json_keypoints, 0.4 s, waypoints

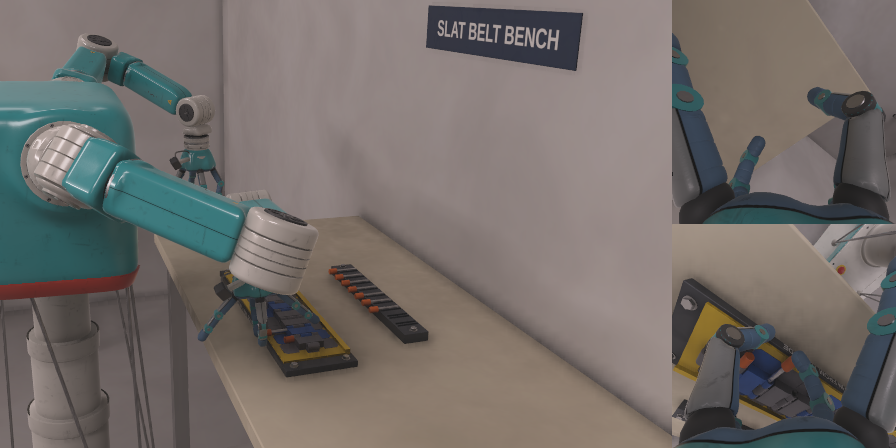R 314 -222 31, 7 -7 -100, 9 99 -6, 27, tips 0 -21 123, 96 0 108, 0 20 123, -97 0 108. L 325 399 106, 1 0 -100, -100 -1 -1, 62, tips 0 37 123, 97 0 108, 0 -38 123, -96 0 108. Base. Camera 8 -1377 586, 34 90 -29, 94 -35 3
{"right": {"points": [305.7, -213.6, 150.4, 311.5, -245.2, 32.3, 316.0, -198.0, 29.5], "thumb": [0.0, -20.6, 123.5], "index": [96.1, 0.0, 108.4], "middle": [0.0, 20.3, 123.4], "ring": [-96.6, 0.0, 108.2]}, "left": {"points": [324.2, 398.8, 225.8, 284.3, 398.3, 105.4, 366.1, 399.5, 106.1], "thumb": [0.0, 37.5, 122.8], "index": [96.6, 0.0, 108.1], "middle": [0.0, -37.8, 123.1], "ring": [-96.4, 0.0, 108.1]}, "base": [0.0, 0.0, 0.000]}

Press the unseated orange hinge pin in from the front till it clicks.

{"right": {"points": [334.2, -212.2, 150.8, 339.7, -244.4, 33.0, 344.5, -197.3, 29.9], "thumb": [0.0, -20.2, 123.5], "index": [96.0, 0.0, 108.5], "middle": [0.0, 19.9, 123.4], "ring": [-96.5, 0.0, 108.4]}, "left": {"points": [323.8, 398.7, 225.9, 283.9, 398.2, 105.6, 365.7, 399.4, 106.2], "index": [96.9, 0.0, 108.5], "middle": [0.0, -38.2, 123.1], "ring": [-96.9, 0.0, 107.7]}, "base": [-0.1, 0.0, 0.000]}
